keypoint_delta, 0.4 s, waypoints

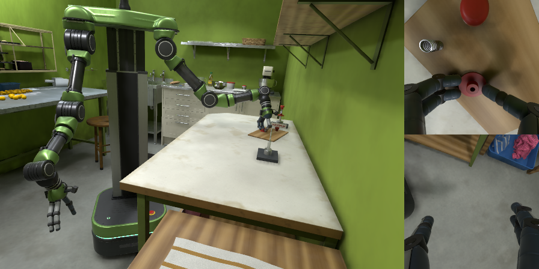R -525 651 785, 27 94 -22, 6 -24 -97, 126, tips 0 -75 146, 12 74 147, -12 74 147. L 410 377 1352, 0 100 0, 21 0 -98, 30, tips 0 24 129, 12 -23 130, -12 -23 131. Base. Camera 1236, 2 30 95, 100 -7 0

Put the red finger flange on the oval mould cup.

R500500500500501500500501500 L497447482499499503501499495t500498500i500503500m500502499 B500500500
